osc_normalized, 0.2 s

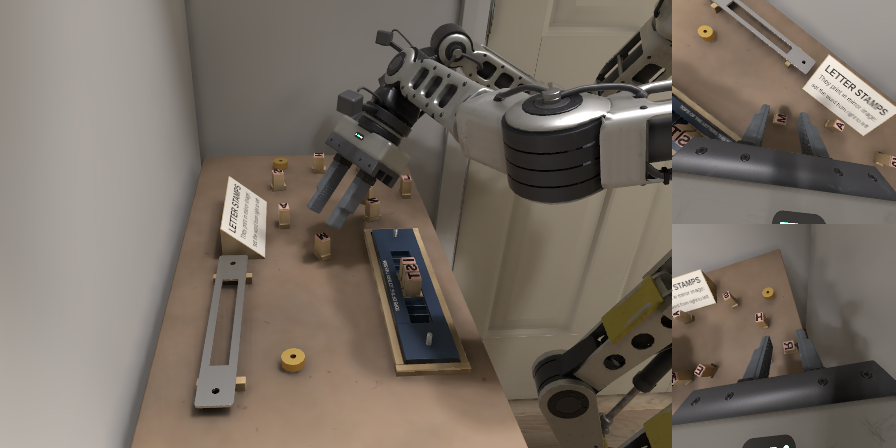R 552 -278 72, 72 11 -69, 16 -99 0, 34. L 564 36 72, 48 38 -79, 62 -78 0, 40. Base. Camera 473 725 468, 10 -85 -51, -99 -13 2

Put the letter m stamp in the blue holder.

[0.000, 0.000, 0.000, 0.000, 0.000, 0.000, 0.38, 0.000, 0.001, -0.060, 0.000, 0.000, 0.000, 0.27, 0.000, 0.000, 0.000]
